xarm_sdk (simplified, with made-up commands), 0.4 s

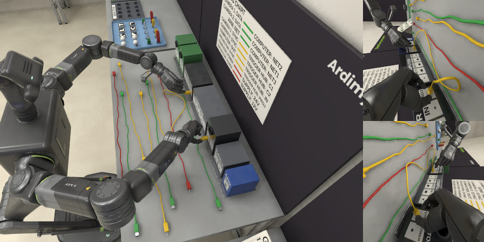R 648 -82 952, 70 -3 -71, 4 100 -1, 9, tips 20 31 123, 16 65 125, 6 46 63, -10 43 56, -22 42 51. L 647 238 949, 79 2 -61, -4 100 -1, 10, tips 19 -29 125, 16 -64 125, 7 -45 63, -10 -43 56, -22 -42 51. Base. Camera 430 -624 1777, 15 61 -78, 97 -23 0
right.set_servo_cartesian([647.6, -81.6, 952.2, -179.5, 44.8, 178.0])
right.set_gripper_position(82)
right.move_thumb(20.2, 30.8, 123.3)
right.move_index(16.1, 64.6, 124.9)
right.move_middle(6.5, 45.5, 62.7)
right.move_ring(-10.3, 42.5, 55.9)
right.move_little(-22.1, 41.7, 51.0)
left.set_servo_cartesian([646.9, 238.3, 948.7, -179.2, 52.5, -177.3])
left.set_gripper_position(87)
left.move_thumb(19.5, -29.5, 124.5)
left.move_index(16.1, -63.9, 124.8)
left.move_middle(6.5, -44.8, 63.2)
left.move_ring(-10.3, -43.1, 56.2)
left.move_little(-22.0, -41.9, 51.1)
base.move(0.0, 0.0, 0.0)

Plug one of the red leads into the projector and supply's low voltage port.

right.set_servo_cartesian([626.0, -97.1, 968.9, -179.3, 44.6, 163.2])
right.set_gripper_position(91)
right.move_thumb(14.8, 29.3, 124.2)
right.move_index(15.1, 64.6, 124.9)
right.move_middle(6.5, 43.9, 71.5)
right.move_ring(-10.2, 40.9, 60.8)
right.move_little(-21.4, 39.4, 58.4)
left.set_servo_cartesian([626.5, 258.1, 963.9, -177.9, 51.0, -161.8])
left.set_gripper_position(91)
left.move_thumb(15.3, -28.3, 124.5)
left.move_index(15.1, -64.1, 125.7)
left.move_middle(6.6, -41.9, 70.5)
left.move_ring(-10.2, -39.4, 63.0)
left.move_little(-21.0, -39.3, 58.2)
